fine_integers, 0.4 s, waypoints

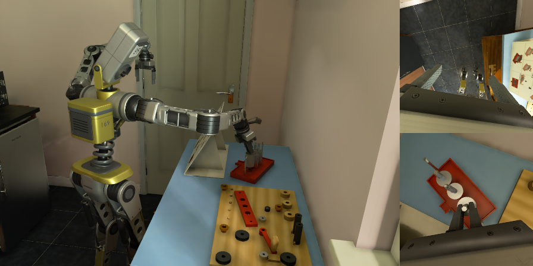R 407 -553 996, 36 -20 -91, -50 -87 -1, 13. L 498 179 1226, 0 0 -100, 0 -100 0, 110. Base. Camera -972 -1106 1626, 80 49 -35, 53 -85 3
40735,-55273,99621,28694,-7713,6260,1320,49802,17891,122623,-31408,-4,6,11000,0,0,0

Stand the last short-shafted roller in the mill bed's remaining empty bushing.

41147,-55348,99323,28616,-7672,6313,14,49762,17942,122634,-31414,-5,0,11000,-9,0,0
